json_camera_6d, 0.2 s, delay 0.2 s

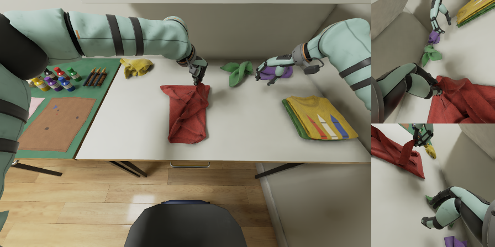R 316 -174 499, 0 53 85, -72 -59 37, 33, tips 13 16 104, 17 62 106, 3 62 105. L 49 -166 486, 1 53 85, -72 59 -36, 0, tips 14 -29 105, 18 -42 105, 3 -37 105. Base. Head 0 41. Camera 1222, 0 -53 -85
{"right": {"position": [0.316, -0.174, 0.499], "rotation": [-0.694, 0.609, -0.384, -0.720, -0.588, 0.370], "gripper": 0.033, "thumb": [0.013, 0.016, 0.104], "index": [0.017, 0.062, 0.106], "middle": [0.003, 0.062, 0.105]}, "left": {"position": [0.049, -0.166, 0.486], "rotation": [0.693, 0.610, -0.386, -0.721, 0.590, -0.362], "gripper": 0.000, "thumb": [0.014, -0.029, 0.105], "index": [0.018, -0.042, 0.105], "middle": [0.003, -0.037, 0.105]}, "base": [0.000, 0.000, 0.000], "head": [0.001, 0.722]}

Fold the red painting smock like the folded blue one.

{"right": {"position": [0.316, -0.174, 0.500], "rotation": [-0.694, 0.609, -0.383, -0.720, -0.587, 0.371], "gripper": 0.033, "thumb": [0.013, 0.016, 0.104], "index": [0.017, 0.062, 0.106], "middle": [0.003, 0.063, 0.105]}, "left": {"position": [0.011, -0.178, 0.518], "rotation": [0.676, 0.624, -0.391, -0.737, 0.573, -0.360], "gripper": 0.000, "thumb": [0.020, -0.073, 0.076], "index": [0.014, -0.013, 0.087], "middle": [0.005, -0.024, 0.095]}, "base": [0.000, 0.000, 0.000], "head": [0.000, 0.722]}
